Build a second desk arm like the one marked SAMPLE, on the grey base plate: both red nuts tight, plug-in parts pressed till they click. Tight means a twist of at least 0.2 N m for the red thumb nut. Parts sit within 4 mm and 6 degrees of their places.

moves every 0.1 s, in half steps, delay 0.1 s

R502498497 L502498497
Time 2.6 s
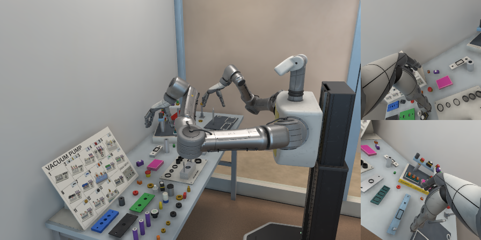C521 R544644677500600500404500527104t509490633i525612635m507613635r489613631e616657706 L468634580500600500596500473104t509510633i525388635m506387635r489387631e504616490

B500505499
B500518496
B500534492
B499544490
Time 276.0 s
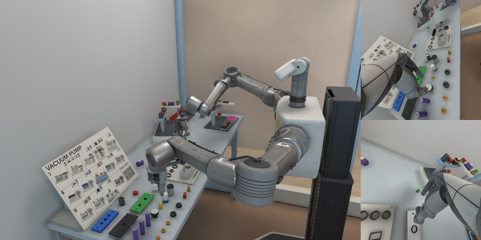C521 R491673627505600494432508573022t515524622i517577624m507547580r490543571e573599673 L472663485500600500531500405018t515473634i517425635m507453580r489456571e543603403

R446518402499464504500e436518448
R446516402499466504500e437522444
R446516399499466504500e439522441
R446516399500466507500
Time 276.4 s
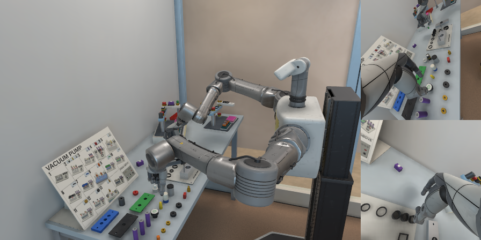C521 R480677605505600496416507553022t515524622i517577624m507547580r490543571e559602662 L472663485500600500531500405018t515473634i517425635m507453580r489456571e543603403

R445516401500464507500
R446516402499464504500
R445516401499466504500e451526430
R445518401499466504500e455520425
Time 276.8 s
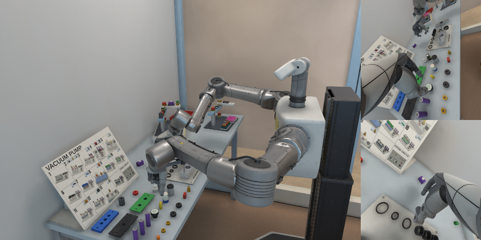C521 R468681584504600497405505530022t515524622i517577624m507547580r490543571e547608648 L472663485500600500531500405018t515473634i517425635m507453580r489456571e543603403

R446516402501466506500
R446516402500466507500
R444514402498466506500
R444516402499464504500e469526408
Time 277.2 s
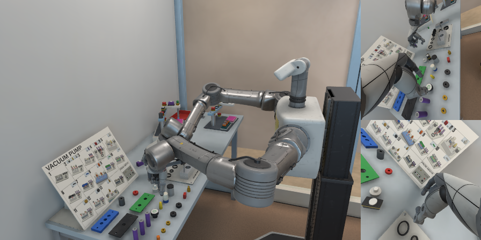C521 R456685563502600499400503505022t515524622i517577624m507547580r490543571e538612632 L472663485500600500531500405018t515473634i517425635m507453580r489456571e543603403

R444516402499464504500e472528400
R447514405500468507500e476532398
R450514411498470506500e485532395
R458512427498474506500e491534404 Le496506502
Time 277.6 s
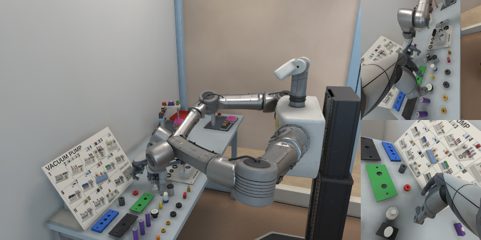C521 R444689542501600500402501480022t515524622i517577624m507547580r490543571e532617611 L472663485500600500531500405018t515473634i517425635m507453580r489456571e543603403

R467506443498480506500
R477504462499486504500
R485498480499492504500
R496500492501496503500
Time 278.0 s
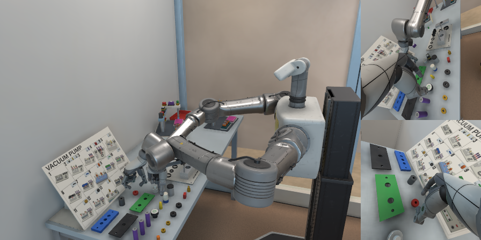C521 R437691530500600499406500467022t515524622i517577624m507547580r490543571e531623595 L472663485500600500531500405018t515473634i517425635m507453580r489456571e543603403

hold
R502498501
hold
hold
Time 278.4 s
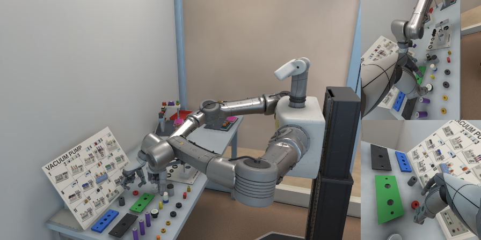C521 R436691530499600500406499466022t515524622i517577624m507547580r490543571e531624592 L472663485500600500531500405018t515473634i517425635m507453580r489456571e543603403

hold
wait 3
R507496505
hold
hold
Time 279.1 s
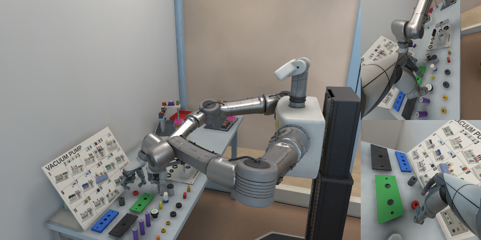C521 R437691530499600500406499466022t515524622i517577624m507547580r490543571e531624592 L472663485500600500531500405018t515473634i517425635m507453580r489456571e543603403

hold
R507508505
R510518507499500502500
R510530507
R507534505
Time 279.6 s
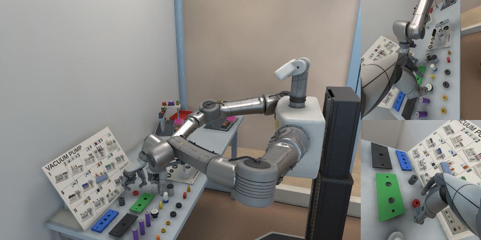C521 R437693530499600500406499466022t515524622i517577624m507547580r490543571e531625594 L472663485500600500531500405018t515473634i517425635m507453580r489456571e543603403

R505530503
R503518502
hold
R504502501
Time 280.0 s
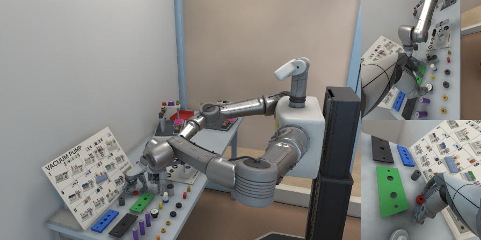C521 R438699531499600499406498466022t515524622i517577624m507547580r490543571e531629594 L472663485500600500531500405018t515473634i517425635m507453580r489456571e543603403

hold
hold
hold
Rt501504500i501496500
Rt501505500i501495500
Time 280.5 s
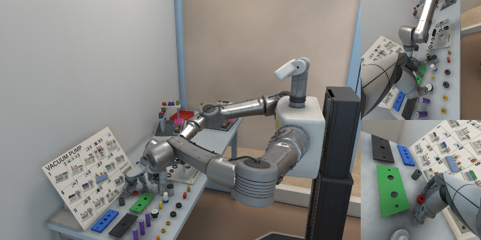C521 R438700531498600499406498466022t515524622i517577624m507547580r490543571e531629594 L472663485500600500531500405018t515473634i517425635m507453580r489456571e543603403

Rt501505500i501495500
Rt501505500i500495500
Rt501505500i500495500
Rt501505500i500495500
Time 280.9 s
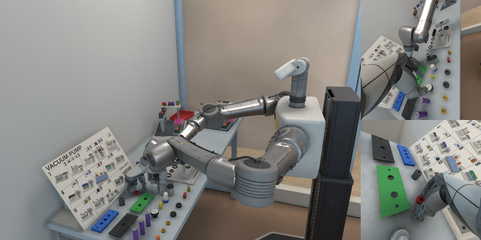C521 R438700531498600499406498466013t516530622i518571624m507547580r490543571e531629594 L472663485500600500531500405018t515473634i517425635m507453580r489456571e543603403

Rt500501499i500498499
Rt500504499i501495498m500500498r500501498
Rt500507497i501492496m500500496r500500497
Rt500508498r500500497
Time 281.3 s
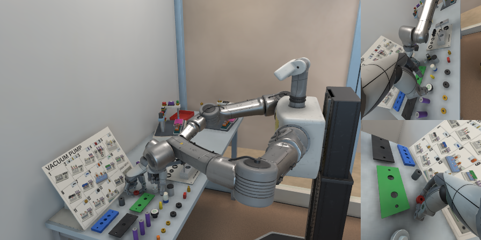C521 R438700531498600499406498466011t517531622i518570624m507547579r489544570e531629594 L472663485500600500531500405018t515473634i517425635m507453580r489456571e543603403

R505490503t500508498i501492497m500500497r500500497
R505476503t500508498m500500497r500500497
R514468522500504500500t500508498m500500497r500500497e496472524
R530468548500510500500t500508498m500500497r500500497
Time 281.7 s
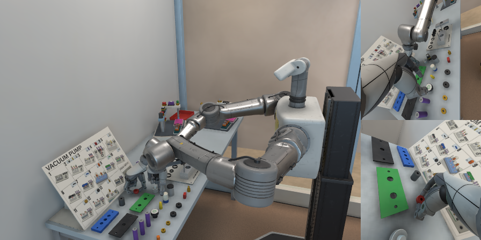C521 R438697531498600499406498466010t517532622i518569623m507547575r490543566e531628595 L472663485500600500531500405018t515473634i517425635m507453580r489456571e543603403

R544470577500516500500t500507498m500500497r500501497
R554476594500520500500
R557478603498520499500t500507498m500500497r500501497e520474611 Le496504502
R560480603499520497500e526476606
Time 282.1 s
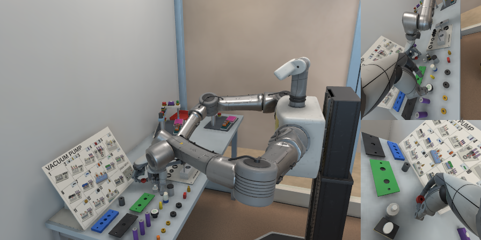C521 R447692547497600500403497477010t517532622i518569623m507547571r489544563e533621614 L472663486500600500531500405018t515473634i517425635m507453580r489456571e543603403

R560480603499520497500t500507498m500501497r500501498e532474598
R560480603501522498500 Le494510501
R559480604501522498500
R559482604499522497500t500507498r499501499
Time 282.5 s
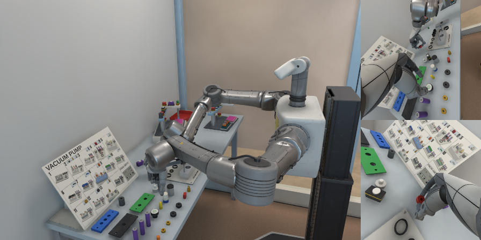C521 R459688568496600500400496492010t517532622i518569623m507548568r489545561e540616636 L472663485500600500531500405018t515473634i517425635m507453580r489456571e543602403

R559478604499522497500t500507498e548476578
R560480603499520497500t500507498e552474573
R560478603502520497500t500507498e556476570
R559480604502522497500t500507498e561478569
